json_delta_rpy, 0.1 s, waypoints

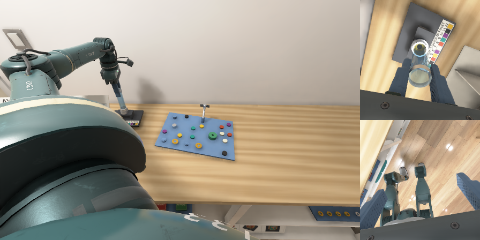R 372 -188 396, 0 0 -100, 0 -100 0, 110. L 308 720 171, 0 0 -100, -58 -82 0, 29. Base. Head 46 42. Camera 87 60 555, 52 54 -67, 72 -69 0

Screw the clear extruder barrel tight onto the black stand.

{"right": {"position": {"x": 0.0, "y": 0.0, "z": -0.7}}, "left": {"position": {"x": -0.7, "y": -0.7, "z": 0.0}, "rotation": {"roll": 0.0, "pitch": 0.0, "yaw": -7.0}, "grip": 0.00}, "base": {"forward": 0.1, "left": 0.8, "turn_left": 0.0}, "head": {"pan": -0.8, "tilt": 0.1}}
